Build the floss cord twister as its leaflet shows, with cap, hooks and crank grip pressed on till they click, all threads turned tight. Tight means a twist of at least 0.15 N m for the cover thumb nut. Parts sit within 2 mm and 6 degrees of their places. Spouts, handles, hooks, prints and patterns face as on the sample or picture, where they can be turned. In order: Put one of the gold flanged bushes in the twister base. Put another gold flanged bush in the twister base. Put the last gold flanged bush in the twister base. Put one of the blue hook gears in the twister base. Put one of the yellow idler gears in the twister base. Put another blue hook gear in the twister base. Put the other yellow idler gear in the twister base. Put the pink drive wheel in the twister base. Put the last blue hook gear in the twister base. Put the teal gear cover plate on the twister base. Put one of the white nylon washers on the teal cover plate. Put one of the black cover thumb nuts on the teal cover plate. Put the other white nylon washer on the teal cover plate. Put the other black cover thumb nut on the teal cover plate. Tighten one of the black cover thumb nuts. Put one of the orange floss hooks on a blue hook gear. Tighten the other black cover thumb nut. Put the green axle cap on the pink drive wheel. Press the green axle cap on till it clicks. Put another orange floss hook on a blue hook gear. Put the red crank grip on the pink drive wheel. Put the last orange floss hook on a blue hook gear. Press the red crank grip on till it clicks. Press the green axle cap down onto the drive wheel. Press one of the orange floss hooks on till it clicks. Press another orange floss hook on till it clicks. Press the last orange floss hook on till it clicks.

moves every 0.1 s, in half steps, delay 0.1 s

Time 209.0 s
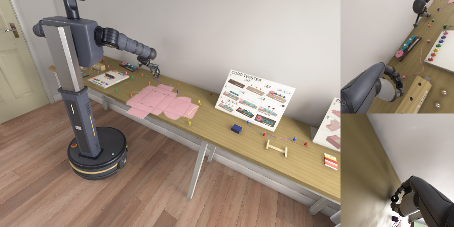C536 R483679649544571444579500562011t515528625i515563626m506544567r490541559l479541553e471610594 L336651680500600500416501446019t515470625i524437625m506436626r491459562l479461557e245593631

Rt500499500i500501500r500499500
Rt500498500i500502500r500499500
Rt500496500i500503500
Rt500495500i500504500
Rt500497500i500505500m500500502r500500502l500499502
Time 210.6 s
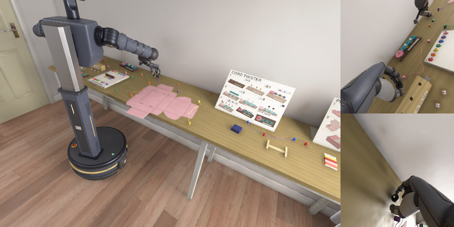C536 R483679649534583457579500562019t515523625i515570626m506544573r490540566l479539559e479607584 L336651680500600500416501446019t515470625i524437625m506436626r491459562l479461557e245593631

R507496494539500532500
R505496493539500532500
R505496493538500531500
R505498491538500529500
R505500491540500530500
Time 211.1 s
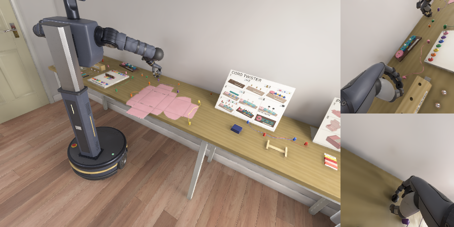C536 R484679648508599489579500562019t515523625i515570626m507544574r490540566l479539559e487601565 L336650680500600500416501446019t515470625i524437625m506436626r491459562l479461557e245593631

R505502493540500530500
R507502494538500531500
R507502494538500531500
R507500494540500530500
R505502493540500530500
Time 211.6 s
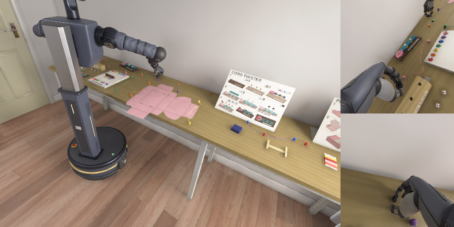C536 R484679648481595524579500562019t515523625i515570626m507544574r490540566l479539559e491595551 L336651680500600500416501446019t515470625i524437625m506436626r491459562l479461557e245593631

R505504493538500529500
R502504494533500525500
R502504494525500520500
R499502497513500511500
hold
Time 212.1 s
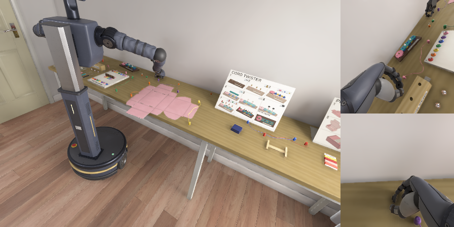C536 R484680647461578549579500562019t515523625i515570626m507544574r490540566l479539559e490596544 L336650680500600500416501446019t515470625i524437625m506436626r491459562l479461557e245593631

hold
hold
Rt500505500i500494500
Rt500506500
Rt500506500i500493500
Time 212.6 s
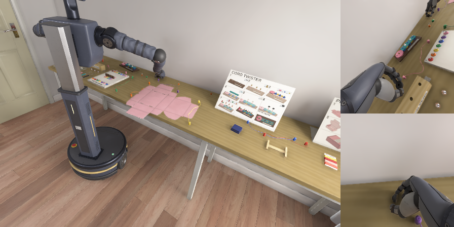C536 R484680647461578550579500562014t515526625i515567626m507544574r490540566l479539559e490597544 L336650680500600500416501446019t515470625i524437625m506436626r491459562l479461557e245593631

Rt500506500i500495500
Rt500504499i500494499m500500499l500500499
Rt500506498i501493498m500500497r500500497l500500497
Rt500507498i501492498
R502500501t500508498i501492498m500500497r500500497
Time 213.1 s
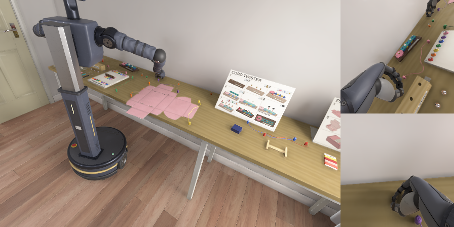C536 R484680647461578550579500562010t515529624i515563626m507544572r490540564l479540557e490597544 L336651680500600500416501446019t515470625i524437625m506436626r491459562l479461557e245593631

R504498501m500500497r500500497l500500498
Rm500500497l500500498
Rm500500497r500501498l500501498
Rm500500497r500501498l500501498
Rt501508498
hold
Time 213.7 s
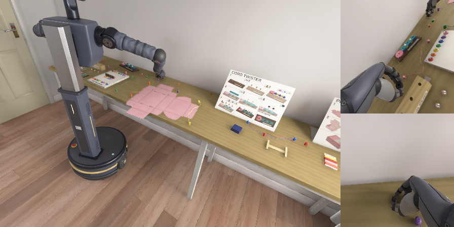C536 R485679648461578550579500562010t515529624i515563626m507544567r490541560l478541554e490597544 L336651680500600500416501446019t515470625i524437625m506436626r491459562l479461557e245593631

hold
R499496502492500493500
R499492504482500485500
R496488505470500478500
R494490504461500473500
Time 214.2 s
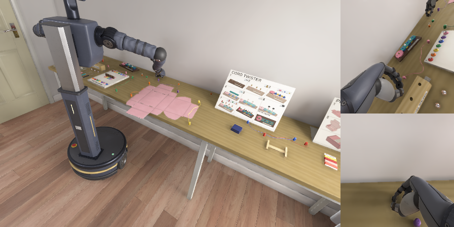C536 R485678648469586540579500561010t515529624i515563626m507544566r490541559l478541554e491594547 L337650680500600500416501446019t515470625i524437625m506436626r491459562l479461557e245593631

R492492505458500469500
R492496505459500468500
R493498506461500468500e494514557
R495500507460500470500e490518562
R497498509458500469500e485522569
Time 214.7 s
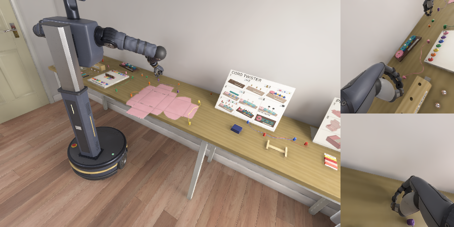C536 R484678648496600505579500561010t515529624i515563626m507544566r490541559l478541554e490596560 L336650680500600500416501446019t515470625i524437625m506436626r491459562l479461557e245593631

R493502506458500469500
R495502507459500468500
R495502507459500468500
R495502507461500468500
R493502506461500468500
